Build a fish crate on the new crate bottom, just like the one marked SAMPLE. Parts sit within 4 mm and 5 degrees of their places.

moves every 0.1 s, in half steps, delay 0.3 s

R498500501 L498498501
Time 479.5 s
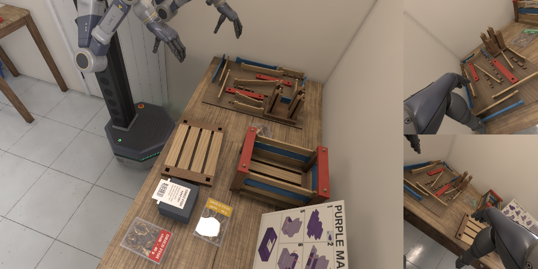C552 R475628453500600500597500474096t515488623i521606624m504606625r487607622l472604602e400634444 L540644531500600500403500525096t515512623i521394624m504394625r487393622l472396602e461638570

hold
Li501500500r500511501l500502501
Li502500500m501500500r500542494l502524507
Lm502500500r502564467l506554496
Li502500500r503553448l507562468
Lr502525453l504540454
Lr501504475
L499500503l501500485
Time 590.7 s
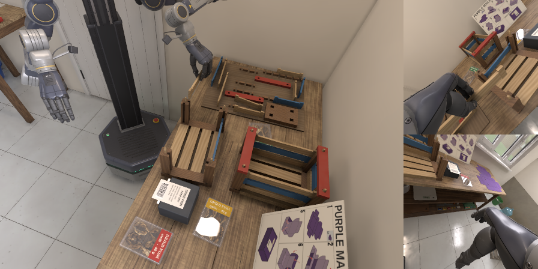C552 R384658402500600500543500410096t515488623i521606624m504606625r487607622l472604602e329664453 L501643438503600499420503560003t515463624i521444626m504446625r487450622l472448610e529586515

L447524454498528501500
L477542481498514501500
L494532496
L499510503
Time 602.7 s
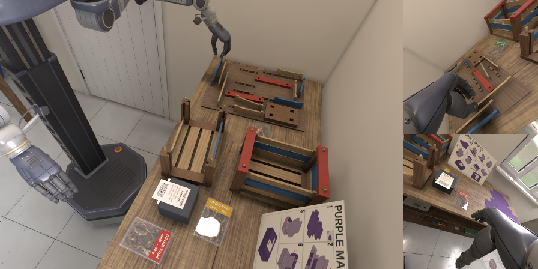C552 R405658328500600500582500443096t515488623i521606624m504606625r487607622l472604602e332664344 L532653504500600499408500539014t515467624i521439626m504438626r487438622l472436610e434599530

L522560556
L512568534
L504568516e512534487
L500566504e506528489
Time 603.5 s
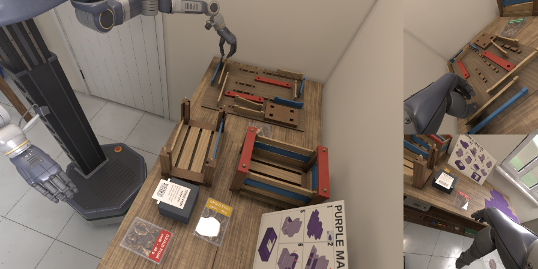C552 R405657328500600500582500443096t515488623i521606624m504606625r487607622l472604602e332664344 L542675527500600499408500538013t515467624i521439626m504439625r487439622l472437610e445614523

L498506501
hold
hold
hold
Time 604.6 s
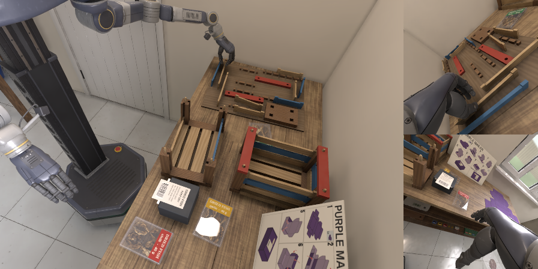C552 R405657328500600500582500443096t515488623i521606624m504606625r487607622l472604602e332664344 L542684527500600500408500538013t515467624i521439626m504439625r487439622l472437610e446618522

L497520499
L497542497
L499550496
L499544498
L498524501501500497500
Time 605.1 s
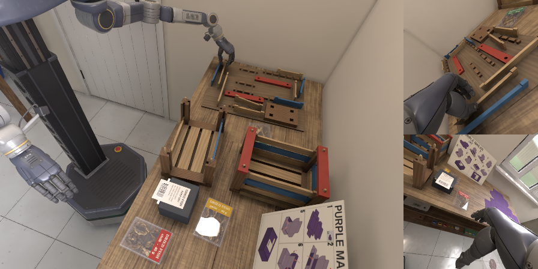C552 R405657328500600500582500443096t515488623i521606624m504606625r487607622l472604602e332664344 L542688527500600500408500538013t515467624i521439626m504439625r487439622l472437610e447621520

L497506499
hold
Lt500496500i500506500m500505500r500505500l500505500
Lt500495500i500507500r500506500l500506500
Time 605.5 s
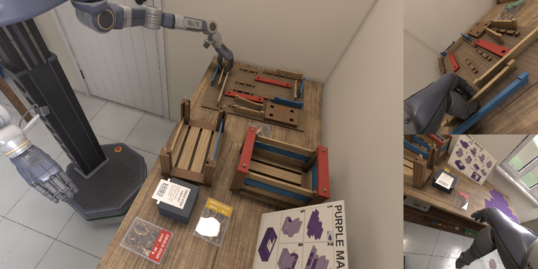C552 R405657328500600500582500443096t515488623i521606624m504606625r487607622l472604602e332664344 L543695527501600500408501538013t515467624i521439626m504439625r487439622l472437610e448624518

L498500501t500495500i500507500m500506500r500506500l500506500
Lt500499500i500503499m500506500r500506500l501506499
Lt500498500i500504499m500503500r500506500l501506500
Lt501491498i499507498m500501499r500506500l500506500
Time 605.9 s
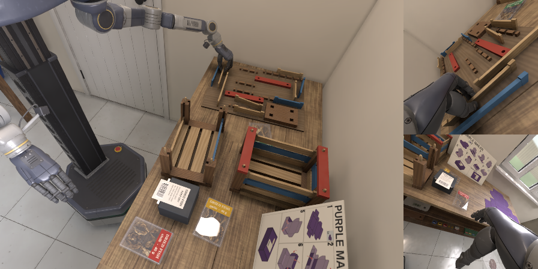C552 R405657328500600500582500443096t515488623i521606624m504606625r487607622l472604602e332664344 L543695527501600500408501538006t515464625i521443627m504444626r487444622l472442610e448624518

Lt501484494i499509497m500501498
Lt502480492i499511496m500502498
Lm500503498r501504498
Lt501481493i499513495m500505498r501506497l500501500
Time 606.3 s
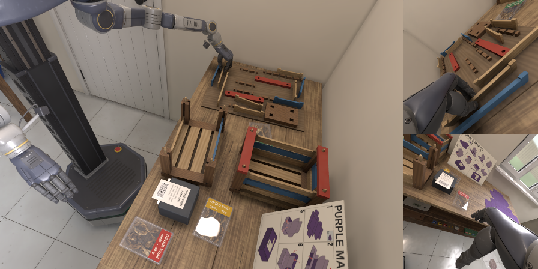C552 R405657328500600500582500443096t515488623i521606624m504606625r487607622l472604602e332664344 L542695527501600500408501538004t515464625i521444626m504446625r487449623l472449610e448624518

hold
Lm500504498r501505498
hold
hold
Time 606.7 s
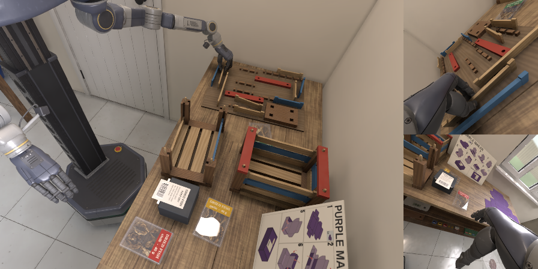C552 R405657328500600500582500443096t515488623i521606624m504606625r487607622l472604602e332664344 L542695527501600500408501538003t515463624i520445626m504447625r486450622l472450610e448624518

L497470499e496480512
L497442499
L497426499
L497422499
L498418494e490456519
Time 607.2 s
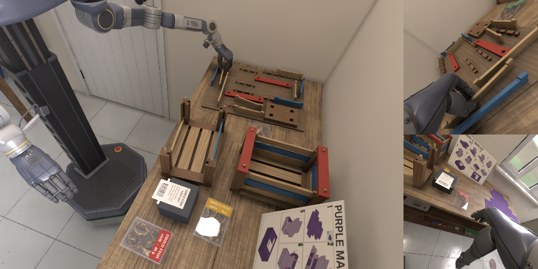C552 R405657328500600500582500443096t515488623i521606624m504606625r487607622l472604602e332664344 L543691527501600500408501538003t516463624i520444626m504447625r487451622l472451610e447620520

L496416484e489450520
L494418464
L491422439
L488438412
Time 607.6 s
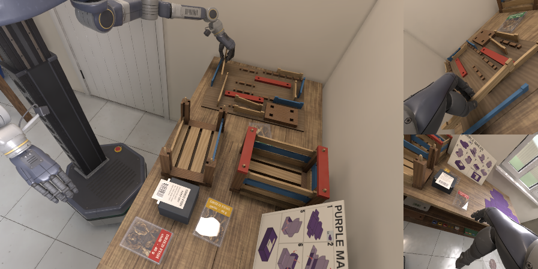C552 R405657328500600500582500443096t515488623i521606624m504606625r487607622l472604602e332664344 L542674526501600500408501538003t516463624i520444626m504447625r487451622l472451610e444611525

L486458389t500481493m500502499e490460508
L485470377e503458503
Re499500498 L483474373e512458497
L483476371e522460491
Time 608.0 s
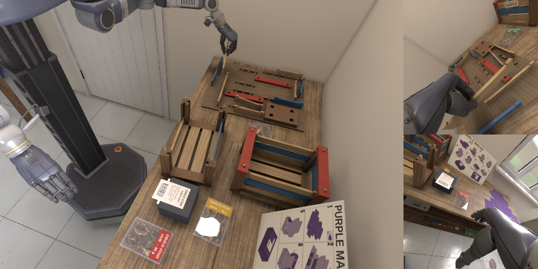C552 R405657328500600500582500443096t515488623i521606624m504606625r487607622l472604602e332664344 L541659511501600500408501538003t516463624i520444626m504447625r487451622l472451610e440602528

L485476372e534454482
L483478373
L483476371
L484474370t499481493r501504498e553460461
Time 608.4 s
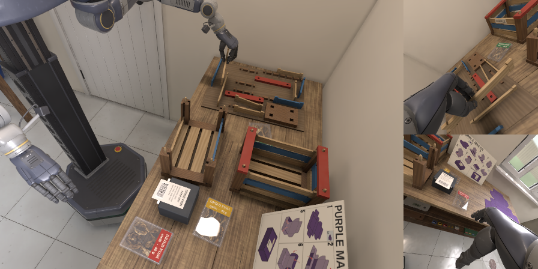C552 R405657328500600500582500443096t515488623i521606624m504606625r487607622l472604602e332664344 L538654483501600500408500538003t515463624i520444626m504447625r487451622l472451610e444592526

L485476372e559462453
L483476373e562468445
L483476371e563474438
L483476373e564500435
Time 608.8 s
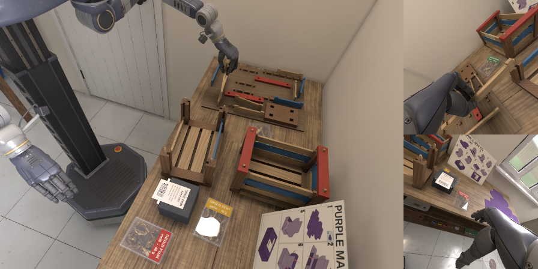C552 R405657328500600500582500443096t515488623i521606624m504606625r487607622l472604602e332664343 L535649455501600500408501539003t515463624i520444626m504447625r487451622l472451610e456584517

L483476373e566520428
L485476372e565528420
L485478372
L486488379
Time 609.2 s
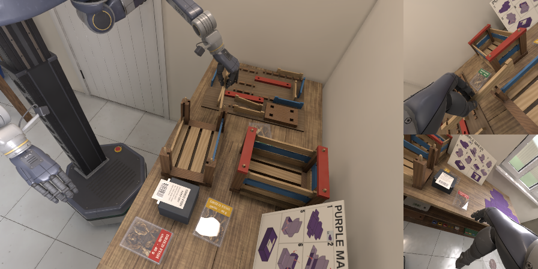C552 R405658328500600500582500443096t515488623i521606624m504606625r487607622l472604602e332664344 L531645426501600500408500538003t515463624i520444626m504447625r487451622l472451610e470583503

L484502390
L487530425499502498500e526512431
L494552464
L498556490499500498500
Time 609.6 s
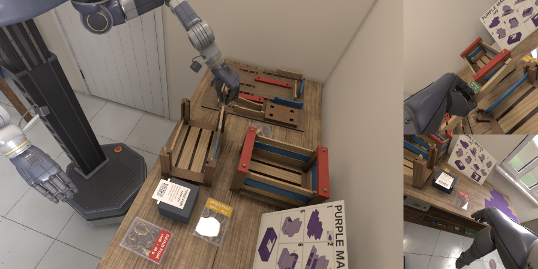C552 R405658328500600500582500443096t515488623i521606624m504606625r487607622l472604602e332664344 L529641399500600500408500538003t515463624i520444626m504447625r487451622l472451610e481585483

L498548501t498481493m500502500
L498528501
L498508501
hold
